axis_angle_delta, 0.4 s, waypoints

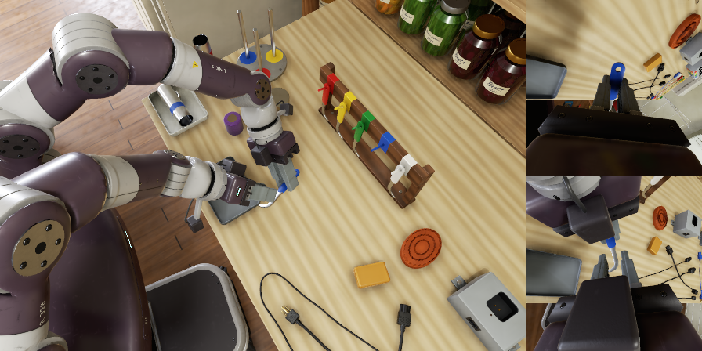R 448 45 161, 65 -11 -76, 43 -77 48, 26. L 506 62 124, 7 -54 -84, 52 -70 49, 18. Camera 398 -247 831, 8 44 -89, 92 -38 -10

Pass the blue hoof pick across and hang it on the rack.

right position: -1.4 -6.9 5.9; rotation: -0.01 -0.01 -1.00 9.0
left position: 1.0 -0.7 0.3; rotation: -0.40 0.41 0.82 31.0; gripper: 0.0
